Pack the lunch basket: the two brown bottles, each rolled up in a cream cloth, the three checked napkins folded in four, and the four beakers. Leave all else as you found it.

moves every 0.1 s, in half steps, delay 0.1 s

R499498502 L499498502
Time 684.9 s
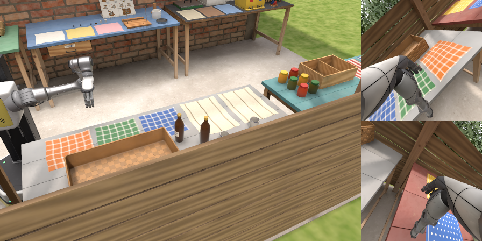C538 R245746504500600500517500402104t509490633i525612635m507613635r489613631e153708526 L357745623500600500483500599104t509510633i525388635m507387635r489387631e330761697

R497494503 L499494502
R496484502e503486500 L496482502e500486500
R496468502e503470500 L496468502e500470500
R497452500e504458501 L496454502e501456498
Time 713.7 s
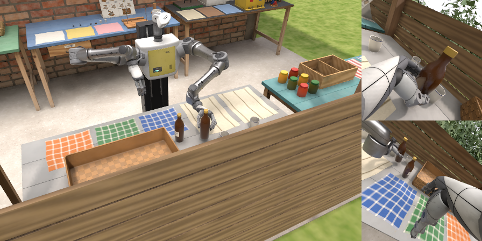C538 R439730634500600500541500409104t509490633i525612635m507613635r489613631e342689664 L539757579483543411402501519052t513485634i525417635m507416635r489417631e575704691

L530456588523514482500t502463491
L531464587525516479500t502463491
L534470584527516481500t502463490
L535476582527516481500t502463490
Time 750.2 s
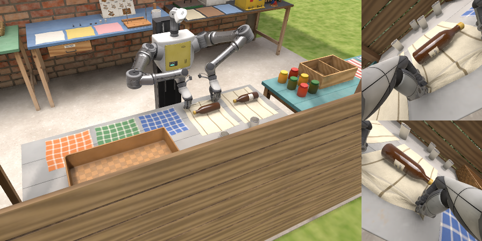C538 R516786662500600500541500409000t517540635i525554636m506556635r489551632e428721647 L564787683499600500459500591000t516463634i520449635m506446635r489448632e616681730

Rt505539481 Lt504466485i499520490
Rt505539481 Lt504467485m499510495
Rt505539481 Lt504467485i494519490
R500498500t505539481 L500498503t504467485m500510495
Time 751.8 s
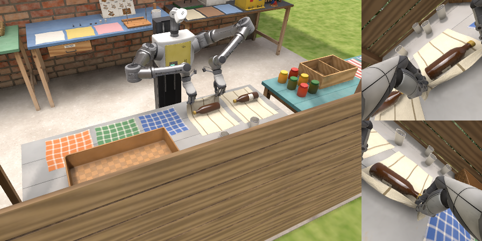C538 R522767649495599509541511410000t517543635i526556636m506557636r489551632e429709648 L569767671496599510459489590000t517458633i526448635m508448635r489449632e617670740

R512488473506500502500t505536482 L511486475t504468485i493520490
R507492485t505536482 L507492485502500501500t504468485
Rt505536482 Lt504468485
Rt505536482 Lt504468484
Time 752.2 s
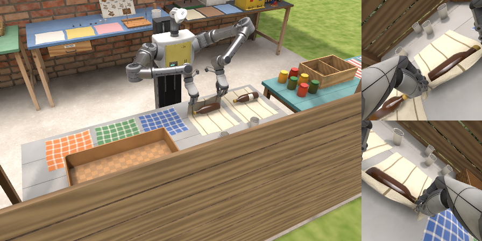C538 R524766646494599512541514410000t517543635i526556636m506557636r489551632e430709648 L571766667495599513459486590000t517458633i526448635m508448636r489449632e617670740

Rt505536482 Lt504468484
Rt505536482 Lt504468484
Rt505536482 Lt504468484
Rt505536482 Lt504468484
R500498497502500501500t505536482 L501498498t504468484
R502494491503500500500t505536482 L504494493502500501500t504468484
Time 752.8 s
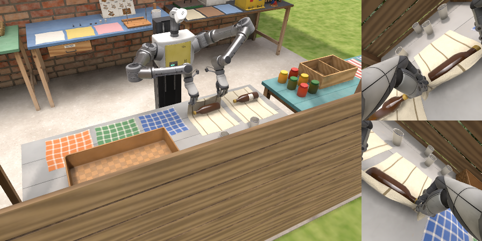C538 R524766646494599512541514410000t517543635i526556636m506557636r489551632e430709648 L571766667495599512459486590000t517458633i526448635m508448636r489449632e617670740

R506492484504500501500t505536482 L506492484504500501500t504468484
R509492477504502501500t505536482 L509492477506500502500t504468484
R512492473506502502500t505536482 L512492473506500502500t504468484
R513492472506500502500t505536482 L513492472506500502500t504468484
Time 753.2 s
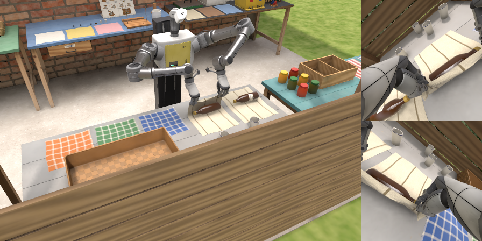C538 R525765642493599516540517410000t517543635i526556636m506557636r489551632e432709647 L573765663493599516459483590000t517458633i526448635m508448636r489449632e617672738

R513494472506500502500t505536482 L513494472506500502500t504468484
R512496471504500501500t505536482 L513496472505500504500t504468484
R512500471504500501500t505536482 L513500472503500503500t504468484
R513502472504500501500t505536482 L513502472503500503500t504468484
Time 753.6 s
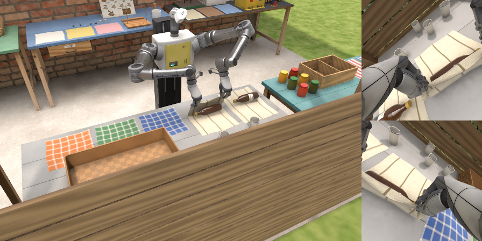C538 R528764635491598520540522411000t517543635i526556636m506557636r489551632e435709647 L576764657491598520460478589000t517458633i526448635m508448636r489449632e617675736

R512506473504500501500t505536482 L513504472504500501500t504468484
R512508473504500501500t505536482 L513506472504500501500t504468484
R510508472t505536482 L510508472503500503500t504468484
R512508473502500501500t505536482 L512510473503500503500t504468485
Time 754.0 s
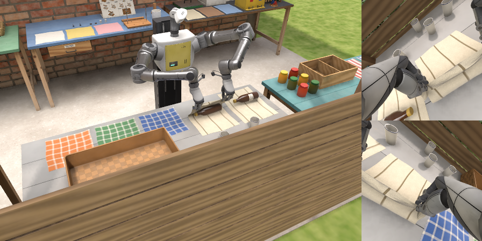C538 R531765630490597524540526412000t517543635i526556636m506557636r489551632e438711647 L578765651490597523460475588000t517458633i526447635m508448636r489449632e616679732

R512510473503500503500t505536482 L513510475504500501500t504468485
R512510473506500502500t505536482 L513510475504500501500t504468485
R512512473506500502500t505536482 L511514475506500502500t504468485m497512494e488524474
R511514475506500502500t505536482 L511514475505498504500t504468484
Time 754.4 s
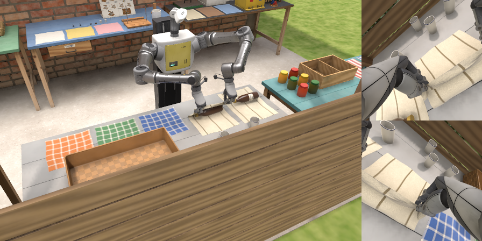C538 R533768624488596527539530413000t517543635i526556636m506557636r489551632e443713646 L581768646488596527461471587000t517458633i526447635m508448636r489449632e615684728

R509516477506500502500t505536482 L509516477506498502500t504468484
R508518478506500502500t505536482 L511518478506500502500t504468484
R510520479t505536482 L510520479t504468485
R508522481t505536482 L510522482502500501500t504468485
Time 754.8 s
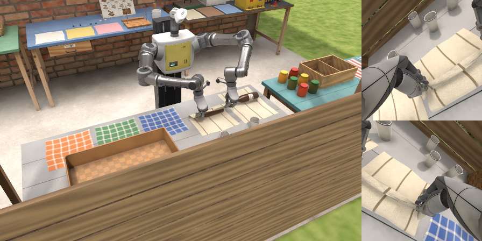C538 R535771619486594531539534415000t517543635i526556636m506557636r489551632e448716646 L583771640486594531461466586000t517458633i526447635m504449636r489449631e613689723

R509524484t505536482 L509524484t504468485
R506526487t505536482 L507524485t504468484
R503524490t505536482 L505522488t504468484
R501516493t505536482 L502518494t504468484
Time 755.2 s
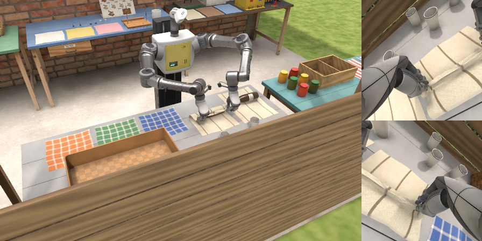C538 R537777615486594531539534414000t517543635i526556636m506557636r489551632e450719647 L585777637486594532461465585000t517457634i526447635m504449636r489449631e612694721

R501510498500500500500t505536482 L500510497t504468484
Rt505536482 L500504500t504468484
Rt505536482 Lt504468484
Rt505536482 Lt504468484
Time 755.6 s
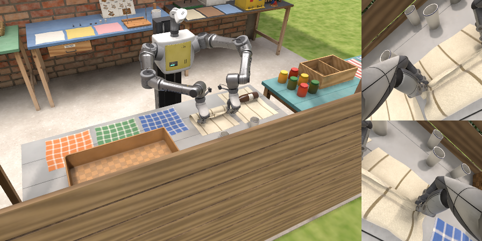C538 R538779614486594532539535415000t517543635i526556636m506557636r489551632e451719647 L585779636486594532461465585000t517457634i526447635m504449636r489449631e612695720

Rt505536482 Lt504469484
Rt505536482 Lt504469484
Rt505536482 Lt504468484
Rt505536482 Lt504468484
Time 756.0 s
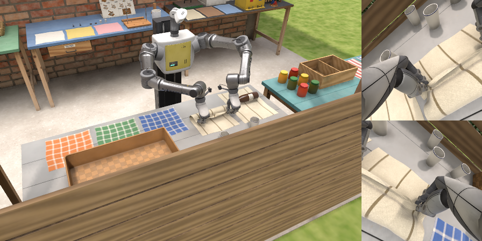C538 R538779614486594532539535414000t517543635i526556636m506557636r489551632e451719647 L585779636486594532461465585000t517457633i526447635m504449636r489449631e612695720

Rt505536482 Lt504468484
Rt505536482 Lt504469484
R499498502t504534483i494478490m499488494r500501500 Lt503470486i493519491m501510494r500499500
R500500497t502520490i497492496m500497496r500508501 L500500500t501483492i497506497m502500497r500495500
R501502496t499498498i499508499m500510499r500514501 L503500497t499504499i499490500m502486500r500485502
R501502496t497484500i500516500m500515499r500524502 L503502497t497516501i500481500m502481500r499475502
R503502497t497481501i499518500m500515500r500516499 L501502496t497519502i499481500m502483500r500483500
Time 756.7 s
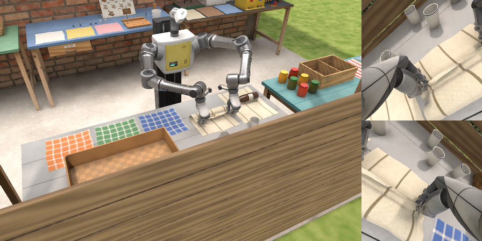C538 R538779613486594532539535415002t517543633i525560636m506563635r489562633e452720647 L586779635486594532461465585000t517457632i526441636m505441635r488439633e611695720

R501500496i500512499r500509498 L501502496i499486500m501488500r500491498
R502500494t499495500i500504499m500503500 L501500496t499504500i499495500m501494500
R502500494 L501500496
R503502497t500501500 L501502496i500501500
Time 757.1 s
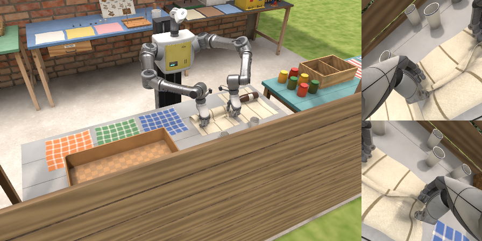C538 R538780612486594532539535415033t515526634i525575635m506575635r489575631e453720647 L586780634486594532461465585033t515474634i525425636m506426635r488425631e611696719

R503502497 L501502496
R502502494 L501502496
R502502494 L503502497
L503502497
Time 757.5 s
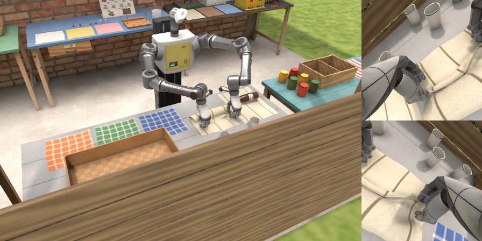C538 R539781610486594532539535414032t515527634i525575635m506575635r489575631e454721647 L587781632486594532461465585032t515474634i525426636m506425635r488425631e610698718

R500500500 L501500498497500500500
hold
hold
R501484496496500499500 L503484497498500499500
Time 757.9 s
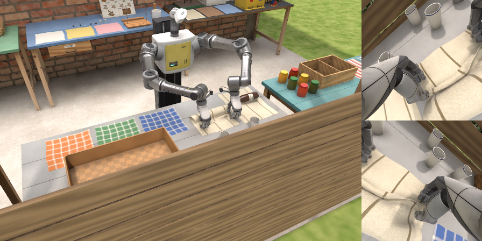C538 R539781610486594532539535415032t515527634i525575635m506575635r489575631e454721647 L587781632486594531461466586032t515474634i525426636m506425635r488425631e610698718

R505468491494500498500 L505468491495500496500
R506448490488500495500 L505450488491500495500
R504436493485500493500 L505440491487500494500
R494428500482500493500 L503432500485500493500
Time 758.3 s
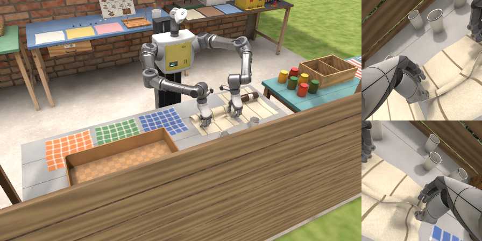C538 R541774608488596526539529413032t515527634i525575635m506575635r489575631e453716647 L588774629488596527460471587032t515474634i525426636m506425635r488425631e611693719

R485428511481500492500 L504432511484500491500e506450526
R473436522479500490500 L508436525481500492500
R464442530479500490500 L514440536479500490500
R458450535481500492500 L517448545479500490500
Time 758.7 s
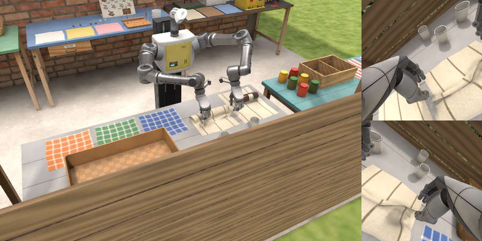C538 R537761609494599512541513410032t515527634i525575635m506575635r489575631e442708647 L590761631494599514459485590032t515474634i525426636m506425635r488425631e614681728

R456458536482500493500 L517454548481500492500
R463468532487500494500 L513466540485500493500
R474478525493500496500 L510476529491500495500
R486490514 L504488517
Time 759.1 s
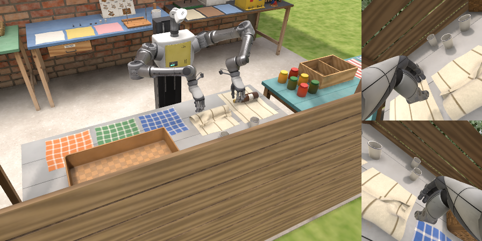C538 R529753616500600500541500409032t515527634i525575635m506575635r489575631e431703648 L594753639500600501459499591032t515474634i525426636m506425635r488425631e618674738

R495498506500500500500
L499500502500500500500
hold
hold
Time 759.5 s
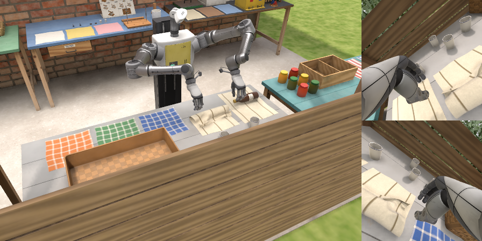C538 R528753617500600500541500409032t515527634i525575635m506575635r489575631e430703648 L594752640500600500459500591032t515474634i525426636m506425635r488425631e619673739

hold
hold
Lt500497500i500495500m500499500
Lt503484500i502476500m500485504r500494501
Lt508456492i503449491m500455503r499475502
